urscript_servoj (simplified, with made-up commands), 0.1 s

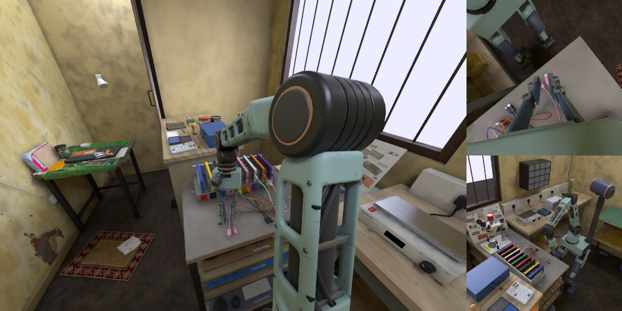R joints 29 16 31 108 -3 76 -153, 380 3 922, -30 8 -95, 40 92 -4, 20. Torso joints 227. Base. Camera 6 106 1390, 83 -27 -48, -31 -95 0
servoj([0.5129, 0.2720, 0.5441, 1.8858, -0.0485, 1.3213, -2.6702])
rq_move(218)
set_torso([0.227])
set_base([0.000, 0.000, 0.0000])

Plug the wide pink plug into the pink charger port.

servoj([0.5315, 0.2910, 0.5452, 1.9356, -0.0339, 1.2433, -2.7332])
set_base([0.000, 0.000, 0.0001])
